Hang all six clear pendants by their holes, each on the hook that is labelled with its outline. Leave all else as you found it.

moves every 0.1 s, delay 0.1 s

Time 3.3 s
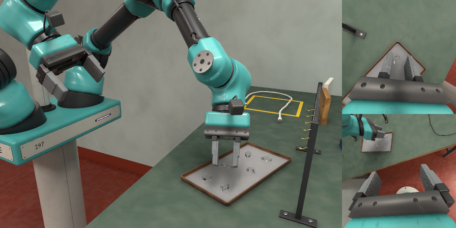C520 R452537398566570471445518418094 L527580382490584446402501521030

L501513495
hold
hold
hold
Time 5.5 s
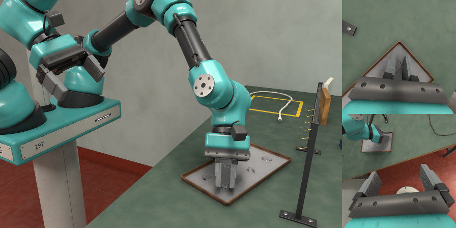C520 R452537398566570471445518418094 L528588382490584446402500518018

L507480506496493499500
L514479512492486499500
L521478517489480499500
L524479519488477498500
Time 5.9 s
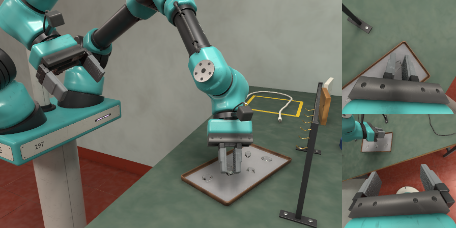C520 R452537398566570472445518418094 L533579386502578437400502499018

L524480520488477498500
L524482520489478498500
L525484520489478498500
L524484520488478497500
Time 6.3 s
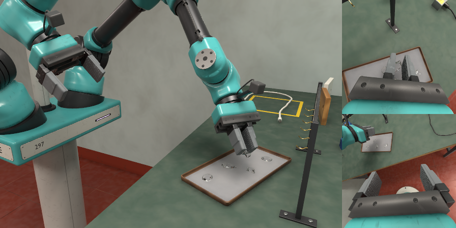C520 R452537398566570472445518418094 L544571394527566430406502465018

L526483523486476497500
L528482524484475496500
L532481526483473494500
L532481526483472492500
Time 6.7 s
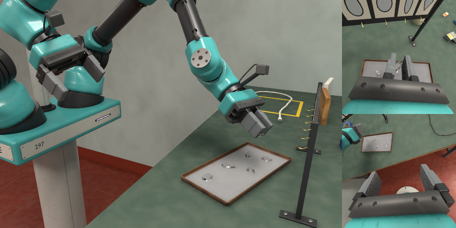C520 R452537398566570472445518418094 L556563405557547432425495434018

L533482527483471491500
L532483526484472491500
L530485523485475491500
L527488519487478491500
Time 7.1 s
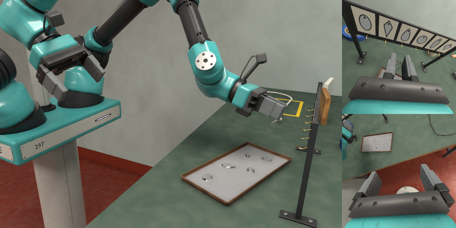C520 R452537398566570471445518418094 L570555416585524453456483412018

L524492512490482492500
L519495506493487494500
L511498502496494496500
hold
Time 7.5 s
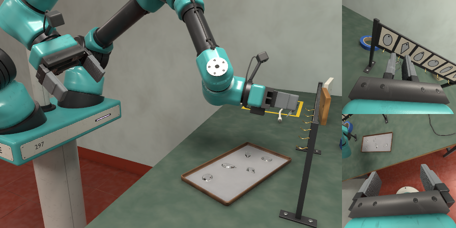C520 R452537398566570471445518418094 L578553420594511468472476407018

hold
hold
hold
L500500499500500501500
L502502499500500503500
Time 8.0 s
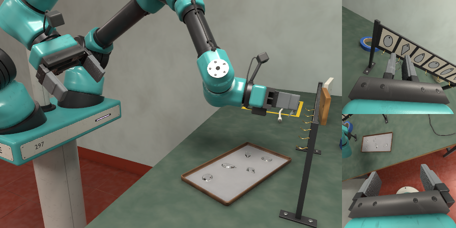C520 R452537398566570471445518418094 L578553419594511468471476407018

L503504498501501505500
L504505498502502506500
L503505498502502506500
L504504498501501504500
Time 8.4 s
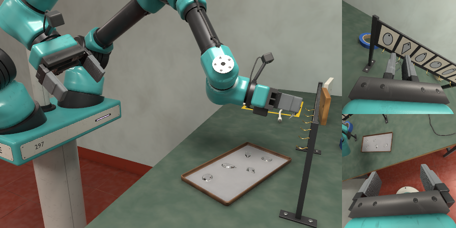C520 R452537398566570471445518418094 L580555419592519467471476407018

L504504498
L503504498500500501500
L503503498
L503502498500500499500
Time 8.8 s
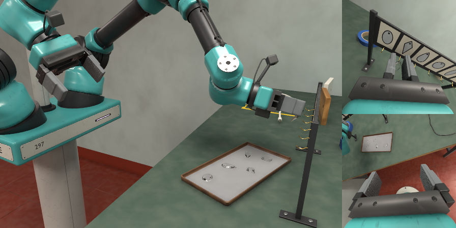C520 R452537398566570471445518418094 L581556418592521467472475407018

L503502499499500498500
L502502499498500495500
L502503499496500492500
L502503498495500490500
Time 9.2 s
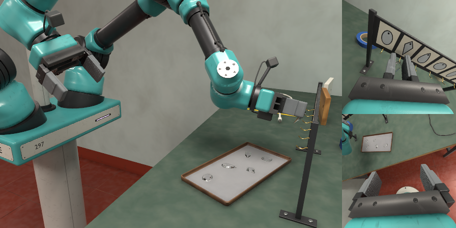C520 R452537398566570471445518418094 L582557417593513466470474408018

L502502499494500490500
L501501499495500492500
L500501499498500495500
hold
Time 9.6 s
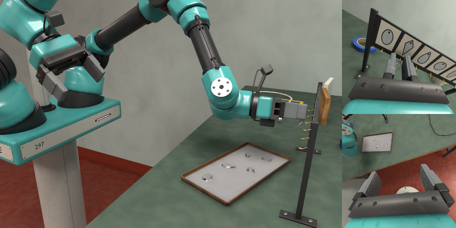C520 R452537398566570471445518418094 L583558417594501465467472410018

L500500500
hold
hold
L500500500500500500511
hold
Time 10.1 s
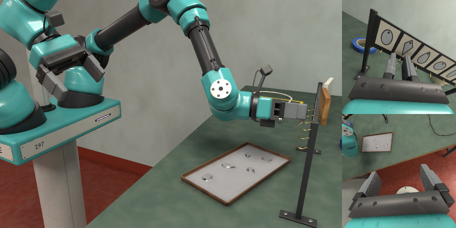C520 R452537398566570471445518418094 L583558417594500465467472410019

hold
hold
hold
hold
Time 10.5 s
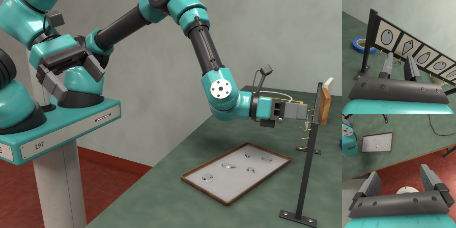C520 R452537398566570471445518418094 L583558417594500465467472410029

L495497503
L488495506501500501500
L481495506504499503500
L477498504509498506504
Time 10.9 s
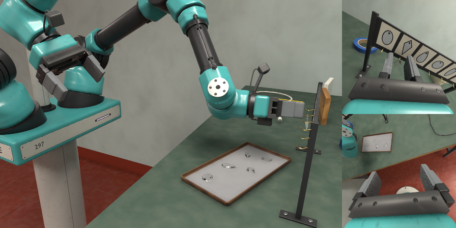C520 R452537398566570472445518418094 L580556418594502466467473409029

L474505500515497510500
L471512496519496514500
L468518493522498518500
L467521491522501521500
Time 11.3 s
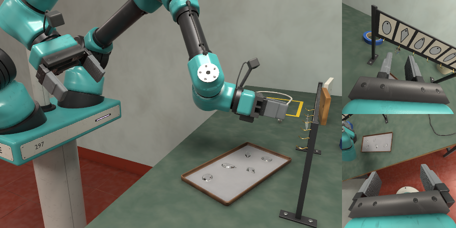C520 R452537398566570471445518418094 L567560418593524473474491404033

L466523489519504523500
L465525487516507525500
L466525486513510525500
L467526486509512524500
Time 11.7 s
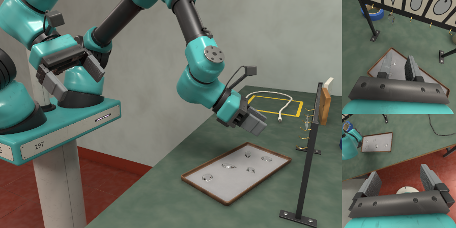C520 R452537398566570471445518418094 L552570413577560478467508406033

L470525487505513521500
L475524489503512518500
L482522491501509514500
L488519494500506510500
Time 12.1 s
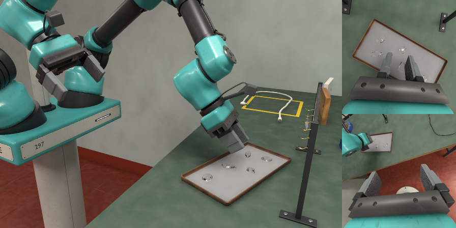C520 R452537398566570471445518418094 L540580408553581473450504413033

L494513497
hold
hold
hold
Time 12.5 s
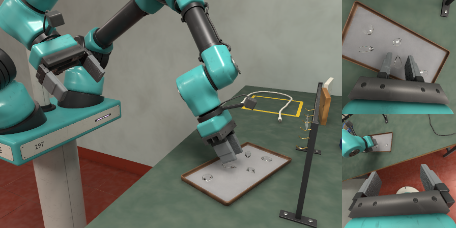C520 R452537398566570471445518418094 L538584407547584471447500415033

hold
L499504499
L499509498500498500500
L499510498
L500508499
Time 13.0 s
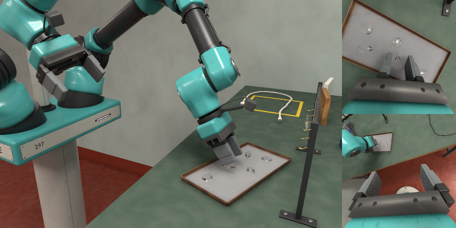C520 R452537398566570471445518418094 L537587407547584472448500414033

L500505500
L500503500
L500502500
hold
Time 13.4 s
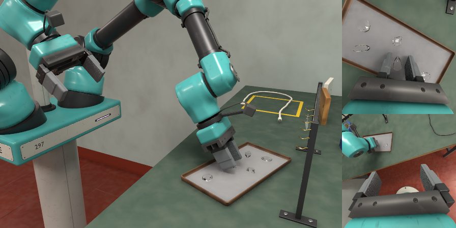C520 R452537398566570471445518418094 L537589406547584472448500414033

hold
L500500500500500500483
hold
hold
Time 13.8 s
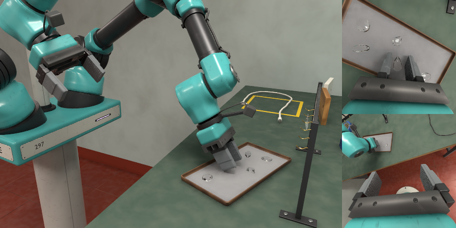C520 R452537398566570471445518418094 L537589407547584472448500414024

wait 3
L500500500500500500494
hold
hold
L500492500
L502484500500500499500
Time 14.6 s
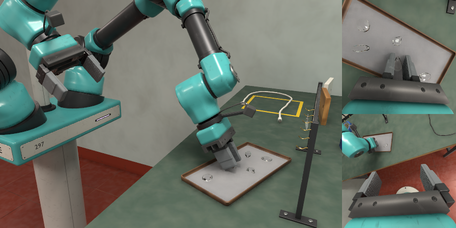C520 R452537398566570471445518418094 L537588407547584472448500414021

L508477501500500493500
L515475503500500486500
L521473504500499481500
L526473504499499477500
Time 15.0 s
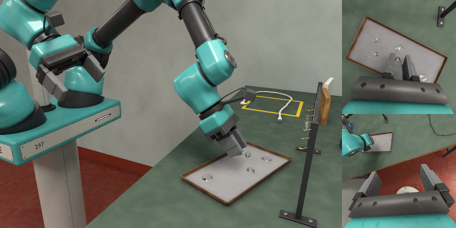C520 R452537398566570471445518418094 L543577408561574472449509414021

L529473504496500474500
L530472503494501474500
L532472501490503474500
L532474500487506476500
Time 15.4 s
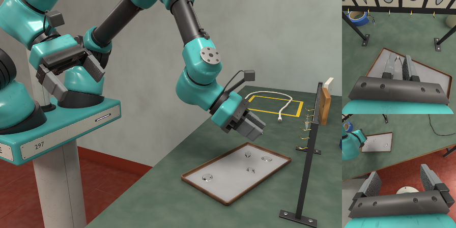C520 R452537398566570471445518418094 L557566409582544465453519414021

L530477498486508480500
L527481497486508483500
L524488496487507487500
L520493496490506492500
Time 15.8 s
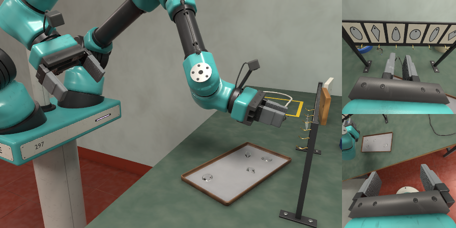C520 R452537398566570471445518418094 L569557408585515449448514416021

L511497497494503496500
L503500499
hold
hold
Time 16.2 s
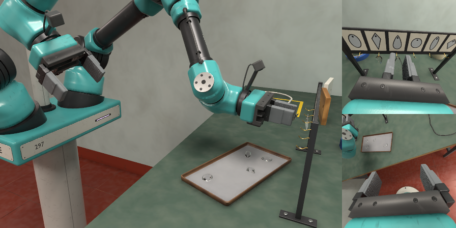C520 R452537398566570471445518418094 L572557407584509447446511417021

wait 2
L502501499
L504503498
L504504498
L503503498
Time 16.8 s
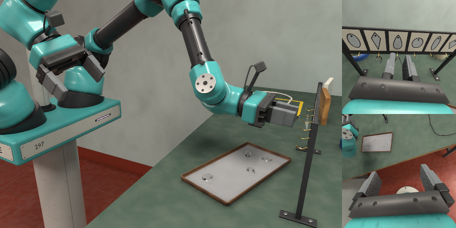C520 R452537398566570471445518418094 L573558406584509447446511417021

L503502498500500499500
L503503499499500498500
L503503499498500496500
L502503498497500494500
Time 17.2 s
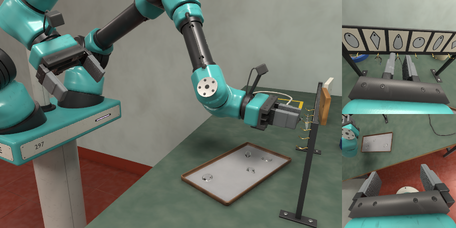C520 R452537398566570471445518418094 L574559406584506446446512417021

L502503498496500492500
L502503499495500490500
L502503499494500490500
L502501499496500493500
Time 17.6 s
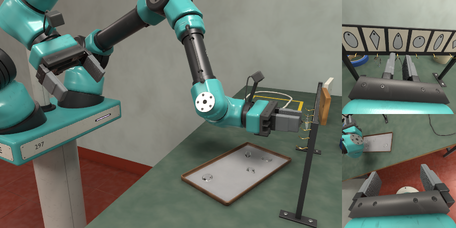C520 R452537398566570471445518418094 L575560405584491447448513416021

hold
hold
hold
L500500500500500500511
hold
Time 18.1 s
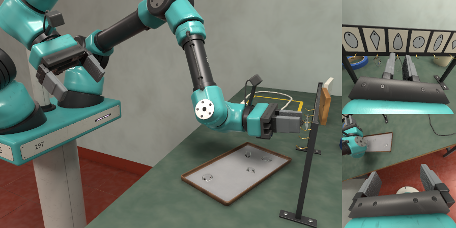C520 R452537398566570471445518418094 L575560405584488447448513416022

hold
hold
hold
hold
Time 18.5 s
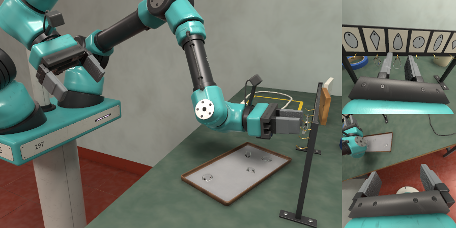C520 R452537398566570471445518418094 L575560405584488447448513416032

L499500501
L494497503
L488494506501501501500
L484495505505503503500
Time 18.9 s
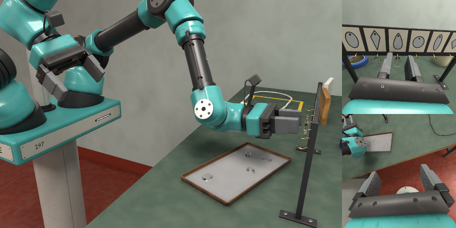C520 R452537398566570471445518418094 L573559406584489446448513416032

L483499503510506507500
L483504499516510511500
L483509496521513513500
L483514493523516515500
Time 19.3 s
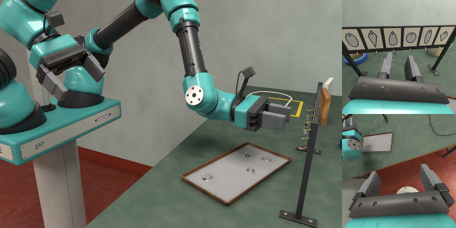C520 R452537398566570472445518418094 L566560407577509437437521425032

L483516492524518516500
L484516493523519515500
L484516493521520514500
L487515494517517512500
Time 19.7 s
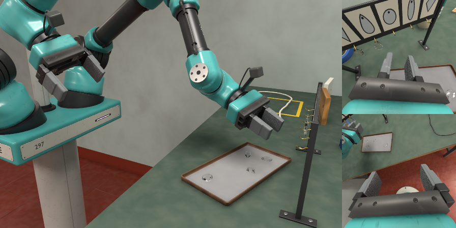C520 R452537398566570471445518418094 L559566403553547429415526454032

L490512495514515509500
L491511495512514508500
L491512496511513508500
L490512496510514509500
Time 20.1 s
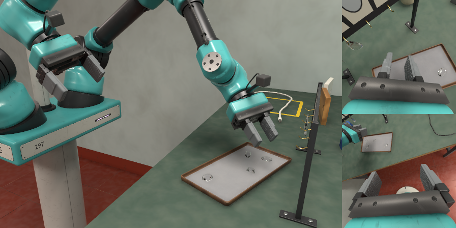C520 R452537398566570471445518418094 L554572401529567432404521479032

L490513495510515509500
L489515495511517509500
L489518495511518510500
L492518497509515509500
